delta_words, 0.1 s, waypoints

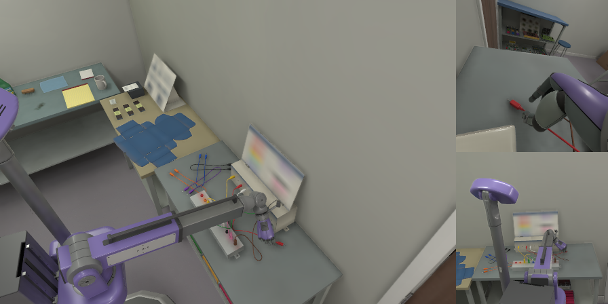R 183 1347 766, 34 94 6, -1 7 -100, 8, tips 15 29 122, 15 66 123, 6 36 87, -8 32 78, -18 32 70. Base. Camera 1392, -2 70 71, 100 3 0

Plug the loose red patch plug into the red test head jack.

R right 10 down 6 near 1 tipaway 0 close 1t500500499i500500500m500500500r500499499l500500501 B500500500
